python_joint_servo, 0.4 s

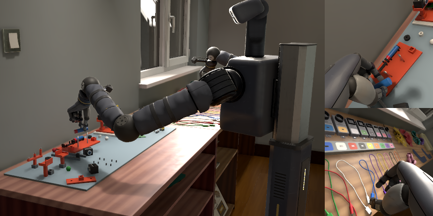R joints 64 66 -45 93 47 -92 49, 572 -498 211, -4 -8 -100, 81 -59 1, 13, tips 15 27 124, 15 66 126, 7 44 74, -10 40 66, -22 39 60. L joints 54 36 -34 78 47 -76 12, 680 290 115, -2 -3 -100, -99 14 1, 3, tips 16 -34 124, 19 -59 125, 6 -45 63, -10 -42 56, -22 -42 51. Torso joints 609. Base. Camera -587 1343 551, 61 -77 -21, -78 -62 2
right.servo_j([1.119, 1.151, -0.793, 1.626, 0.813, -1.598, 0.851])
right.gripper.move(0.013)
right.move_thumb(0.015, 0.027, 0.124)
right.move_index(0.015, 0.066, 0.126)
right.move_middle(0.007, 0.044, 0.074)
right.move_ring(-0.010, 0.040, 0.066)
right.move_little(-0.022, 0.039, 0.060)
left.servo_j([0.951, 0.627, -0.586, 1.358, 0.818, -1.332, 0.208])
left.gripper.move(0.003)
left.move_thumb(0.016, -0.034, 0.124)
left.move_index(0.019, -0.059, 0.125)
left.move_middle(0.006, -0.045, 0.063)
left.move_ring(-0.010, -0.042, 0.056)
left.move_little(-0.022, -0.042, 0.051)
torso.move(0.609)
base.move(0.000, 0.000, 0.000)

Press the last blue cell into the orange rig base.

right.servo_j([1.119, 1.152, -0.792, 1.628, 0.814, -1.599, 0.852])
right.gripper.move(0.012)
right.move_middle(0.006, 0.044, 0.074)
right.move_little(-0.021, 0.039, 0.060)
left.servo_j([1.153, 0.342, -0.666, 0.829, 0.472, -1.208, 0.529])
left.gripper.move(0.000)
left.move_thumb(0.020, -0.055, 0.116)
left.move_index(0.020, -0.039, 0.117)
left.move_middle(0.006, -0.045, 0.062)
left.move_ring(-0.011, -0.042, 0.056)
left.move_little(-0.021, -0.041, 0.052)
